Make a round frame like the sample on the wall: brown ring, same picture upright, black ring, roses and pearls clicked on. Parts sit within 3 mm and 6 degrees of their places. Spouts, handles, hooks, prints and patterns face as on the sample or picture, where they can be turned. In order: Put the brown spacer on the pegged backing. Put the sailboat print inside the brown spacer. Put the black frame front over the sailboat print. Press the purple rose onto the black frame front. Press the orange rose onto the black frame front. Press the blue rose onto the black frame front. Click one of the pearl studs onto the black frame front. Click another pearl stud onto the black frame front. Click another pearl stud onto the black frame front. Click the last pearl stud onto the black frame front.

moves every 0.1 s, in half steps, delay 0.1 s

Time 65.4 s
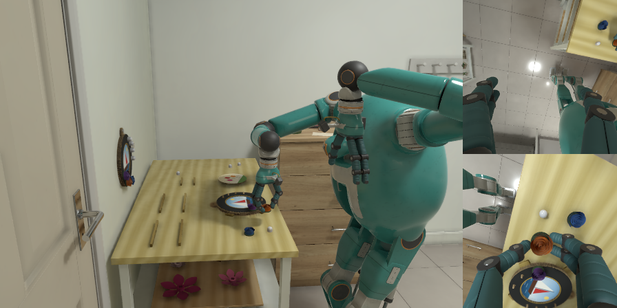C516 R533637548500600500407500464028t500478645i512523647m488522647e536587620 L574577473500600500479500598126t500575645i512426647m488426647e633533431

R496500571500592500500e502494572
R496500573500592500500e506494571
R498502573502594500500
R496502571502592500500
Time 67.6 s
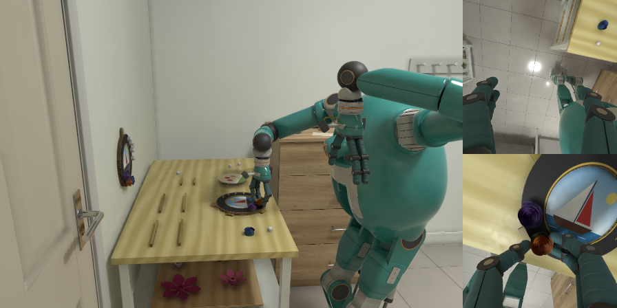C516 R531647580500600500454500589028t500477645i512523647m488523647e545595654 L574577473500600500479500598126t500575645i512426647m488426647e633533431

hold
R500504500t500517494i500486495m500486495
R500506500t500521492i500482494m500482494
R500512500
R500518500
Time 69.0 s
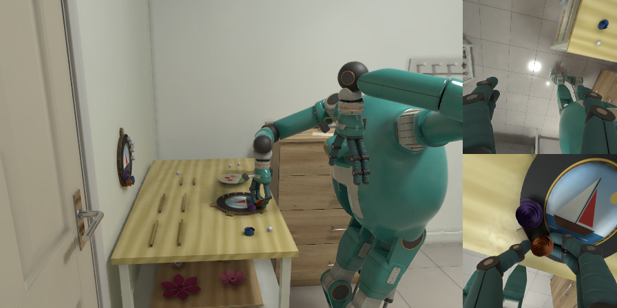C516 R531649580499600500454499589027t500478645i512522646m488522646e546597653 L574577473500600500479500598126t500575645i512426647m488426647e633533431

hold
R500524502
R500514502
R500506502e499494502
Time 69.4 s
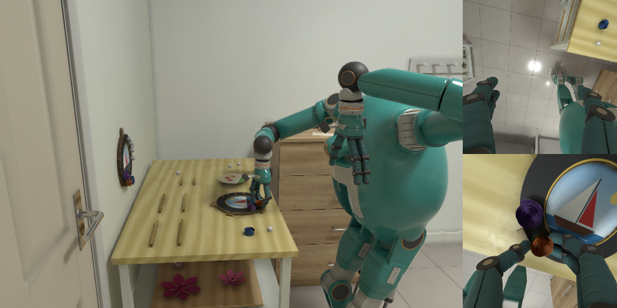C516 R531649580499600500454499589027t500478645i512522645m488522645e546597653 L574577473501600500479500598126t500575645i512426647m488426647e633533431

R500498502
R500496502
hold
hold
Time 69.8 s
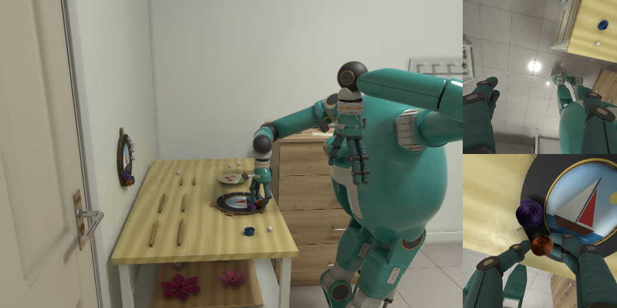C516 R531648581500600500454500589027t500478645i512522646m488522646e545596654 L574577473500600500479500598126t500575645i512426647m488426647e633533431

hold
hold
R498504500t500511497i500491498m500491498
R498506500t500501500i500499500m500499500
Rt500499500i500502500m500502500
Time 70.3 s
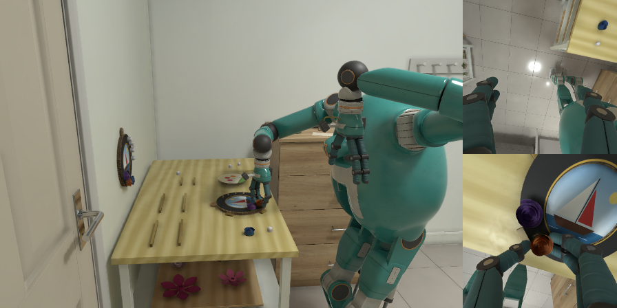C516 R531648581500600500454500589028t500477645i512522646m488522647e545595654 L574577473500600500479500598126t500575645i512426647m488426647e633533431

R500504502t500498500i500503500m500503500
Rt500497500i500504500m500504500
R500502500t500493500i500508500m500509500
R500490500t500488500i500510500m500514500
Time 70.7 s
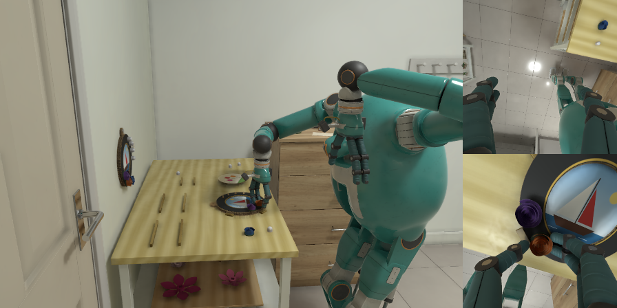C516 R530649581500600500454500589033t500474646i512525646m488524647e545595654 L574577473500600500479500598126t500575645i512426647m488426647e633533431

R500474498t500491500m500514500
R498452492m500506500
R495442479m500501500
R487454448m500498500
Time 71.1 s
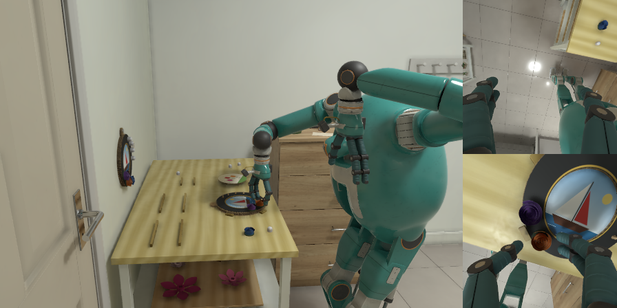C516 R530643580500600500454500589055t500464646i512534646m488537647e544593653 L574577473500600500479500598126t500575645i512426647m488426647e633533431

R477476417
R471496396
R469508386
R470514384
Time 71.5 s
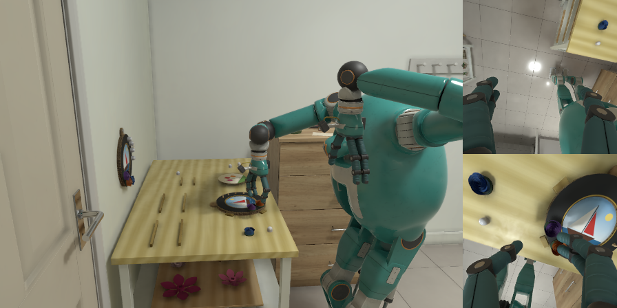C516 R526637564500600500454500589055t500464646i512535646m488536647e538591637 L574577473500600500479500598126t500575645i512426647m488426647e633533431

R469516386
R472514400
R476512415e507482416
R483510440e507484440
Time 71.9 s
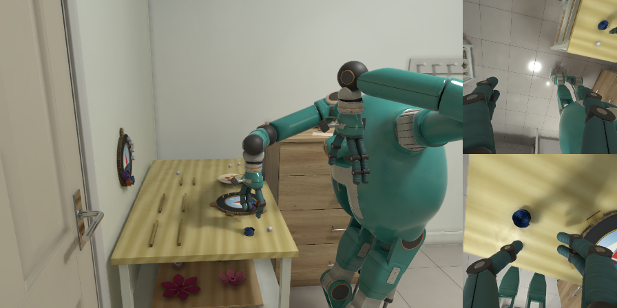C516 R520640541501600501453500589055t500464646i512535646m488536647e537589613 L574577473500600500479500598126t500575645i512426647m488426647e633533431

R489506464e505490464
R496504483
hold
hold
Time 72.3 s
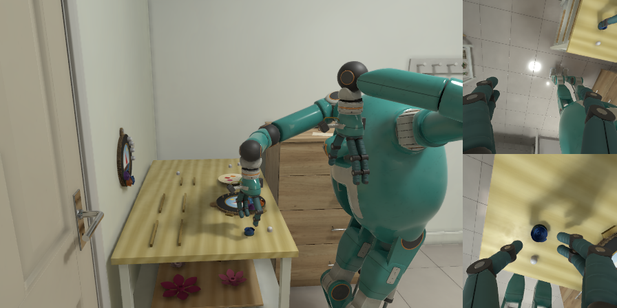C516 R517641531501600500453500588055t500464646i512535646m488536647e538587603 L574577473501600500479500598126t500575645i512426647m488426647e633533431

hold
hold
R500502500500492500500t500505500i500496500m500495500
R500504500500482500500
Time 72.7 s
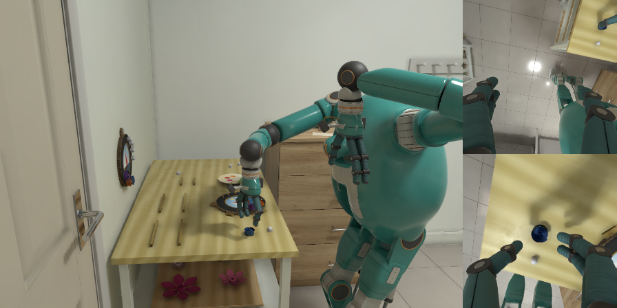C516 R517641531500600500453500589055t500464646i512535646m488536647e538587603 L574577473500600500479500598126t500575645i512426647m488426647e633533431

R500506500500468500500t500503500i500498500m500498500
R498508500500452500500t500509498i500493499m500493499
R498510500500438500500t500501500i500499500m500498500
R500512500500428500500
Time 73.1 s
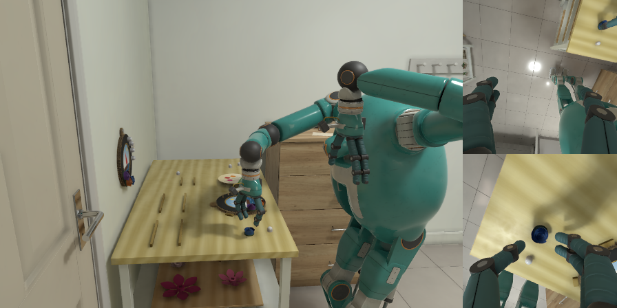C516 R517642531500600500434500575045t500469645i512531646m488531647e538586603 L574577473500600500479500598126t500575645i512426647m488426647e633533431

R500512500500426500500
R500512500500432500500m500501500
R500514500500446500500
R500518498500462500500e500496498
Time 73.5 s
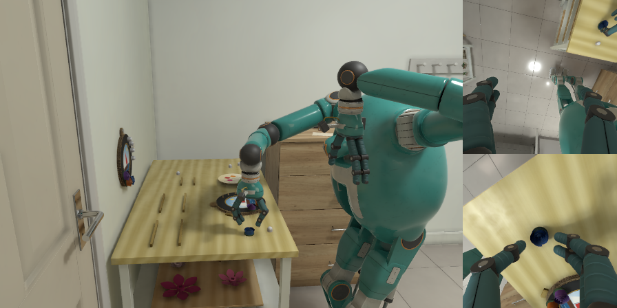C516 R517645531500600500405500532044t500469646i512531646m488530647e538586603 L574577473500600500479500598126t500575645i512426647m488426647e633533431

R500522500500480500500
R500522500500494500500
R500524500
R500520500
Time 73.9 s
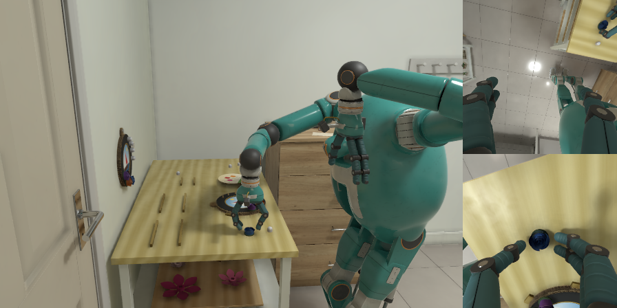C516 R517649531500600500401500515044t500469646i512531646m488530647e538586603 L574577473500600500479500598126t500575645i512426647m488426647e633533431

R500512500
hold
hold
Rt500504500i500496500m500496500
Rt500505500m500495500
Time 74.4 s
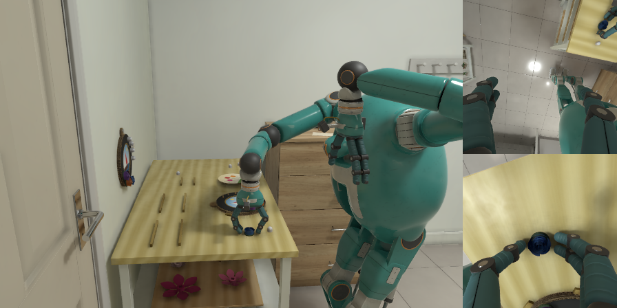C516 R517652531500600500401500515044t500469646i512531646m488530647e539588603 L574577473500600500479500598126t500575645i512426647m488426647e633533431

Rt500505500i500495500m500495500
Rt500505500i500496500m500495500
Rt500505500i500496500m500495500
Rt500505500i500496500m500495500
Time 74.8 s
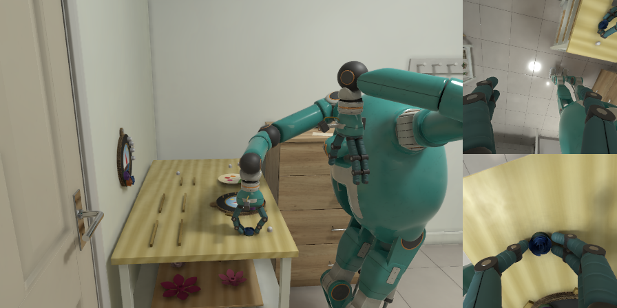C516 R517652531500600500401500515034t500474646i512526646m488525647e539588603 L574577473500600500479500598126t500575645i512426647m488426647e633533431

Rt500500499i500496500m500501500
Rt500504499i500499500m500498499
Rt500508497i500496499m500494498
Rt500511497i500494498m500491498
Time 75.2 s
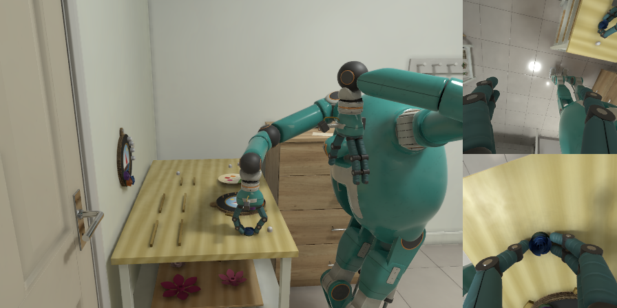C516 R517652531500600500401500515031t500475646i512524647m488524647e539588603 L574577473500600500479500598126t500575645i512426647m488426647e633533431

Rt500508497i500495498m500493498
Rt500508498
hold
hold
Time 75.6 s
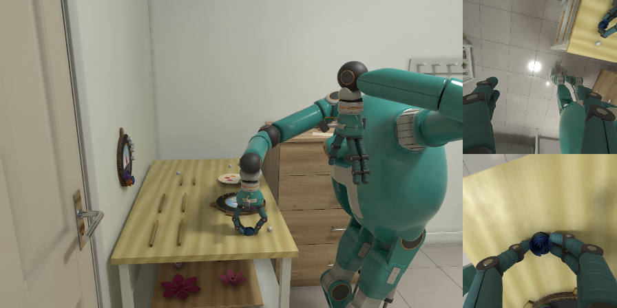C516 R517652531500600500401500515029t500477645i512524646m488524646e539588603 L574577473500600500479500598126t500575645i512426647m488426647e633533431

R500486500
R500470502
R501450506500492500500
R503440514500482500500i500494499
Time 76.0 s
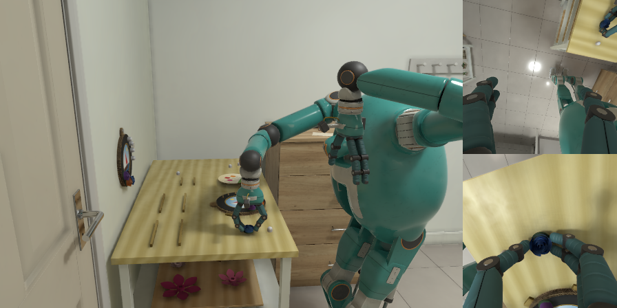C516 R517648531500600500401500515029t500477645i512524646m488524646e538586603 L574577473500600500479500598126t500575645i512426647m488426647e633533431

R508446533500456500500
R514462554502432500500t500509497m500492498
R518480570502414500500e484482572
R519492574501406498500t500510497i500493498m500491498
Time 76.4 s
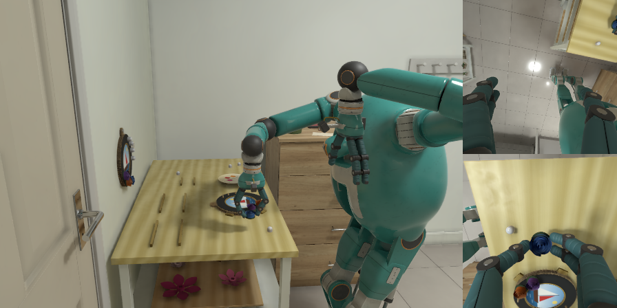C516 R519638538499600500401499484029t500477645i512523646m488523646e535581612 L574577473500600500479500598126t500575645i512426647m488426647e633533431

R519498576501402498500t500511497
R519502576501402498500
R519502576501402498500
R519500576502402500500
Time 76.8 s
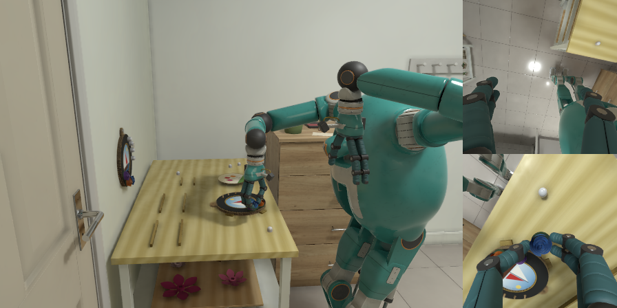C516 R523636554500600500436500423029t500478645i512523646m488524647e533579629 L574577473500600500479500598126t500575645i512426647m488426647e633533431

R517500576500400500500e509478576
R519500576500402498500
R519500576501402498500
R519500576502402500500
